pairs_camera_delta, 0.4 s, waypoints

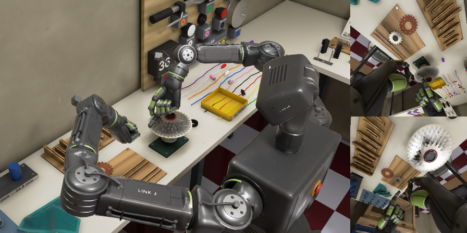R -83 -12 1343, -63 61 -48, 18 72 67, 0, tips 33 78 95, 29 110 122, 5 41 64, -10 37 59, -22 37 54. L -118 16 1304, 65 -27 71, 10 -89 -43, 0, tips 32 -78 94, 29 -109 121, 5 -40 64, -10 -37 59, -22 -38 55. Base. Camera 1067, 5 -77 -63

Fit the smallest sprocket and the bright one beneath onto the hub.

R: position x=-57 y=+56 z=-46 rotation rx=+0.1 ry=+0.5 rz=+0.7 thumb thumb_x=+0 thumb_y=+0 thumb_z=+0 index index_x=+0 index_y=+0 index_z=+0 middle middle_x=+0 middle_y=-1 middle_z=+0 ring ring_x=+0 ring_y=+0 ring_z=+1 little little_x=+0 little_y=+0 little_z=+0 | L: position x=-58 y=+56 z=-44 rotation rx=+0.0 ry=+1.0 rz=+0.6 thumb thumb_x=+0 thumb_y=+0 thumb_z=+0 index index_x=+0 index_y=+0 index_z=+0 middle middle_x=+0 middle_y=+0 middle_z=+1 ring ring_x=+0 ring_y=+0 ring_z=+0 little little_x=+0 little_y=+1 little_z=+0 | base forward=+0 left=+0 turn_left=+0.0
